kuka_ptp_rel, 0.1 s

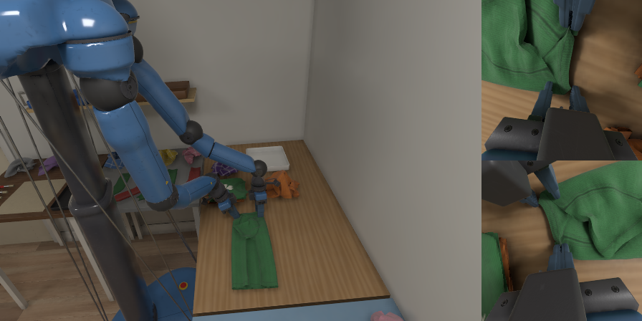R joints -52 5 64 -25 -58 75, 390 59 23, 42 -3 -91, -18 -98 -5, 2. L joints -18 24 39 7 -63 -170, 501 55 15, -2 -10 -99, 8 99 -10, 33. Torso joints 825. Camera 205 -869 895, 20 83 -53, 96 -26 -5

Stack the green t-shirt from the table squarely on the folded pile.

R: GRIP(0.0)
L: GRIP(29.0)
